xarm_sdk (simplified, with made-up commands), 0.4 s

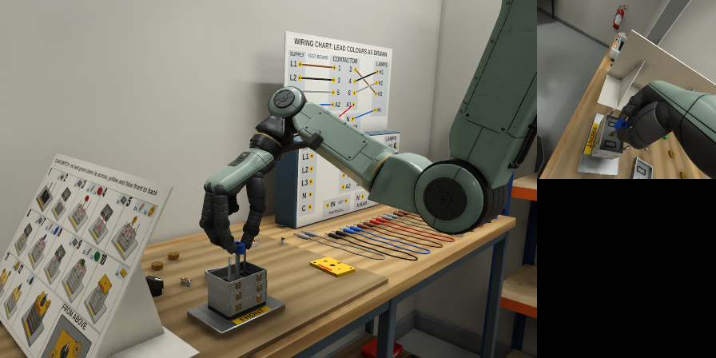R 433 288 149, -10 1 -100, -12 99 2, 13, tips 20 40 148, 30 71 151, 8 72 148, -13 51 67. Base. Camera -262 517 399, 91 -37 -19, -38 -93 2
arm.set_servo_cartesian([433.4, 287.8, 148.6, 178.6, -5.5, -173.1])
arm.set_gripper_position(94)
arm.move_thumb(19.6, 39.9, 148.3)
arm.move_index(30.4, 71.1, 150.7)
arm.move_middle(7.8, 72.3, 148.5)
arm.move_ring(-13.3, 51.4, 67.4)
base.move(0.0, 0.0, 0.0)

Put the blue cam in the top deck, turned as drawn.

arm.set_servo_cartesian([433.4, 288.0, 137.6, 178.6, -5.5, -173.1])
arm.set_gripper_position(1)
arm.move_thumb(21.9, 49.2, 146.0)
arm.move_index(29.0, 63.2, 148.2)
arm.move_middle(7.7, 70.1, 147.6)
arm.move_ring(-13.3, 50.6, 67.9)
base.move(-0.2, 0.0, 0.0)
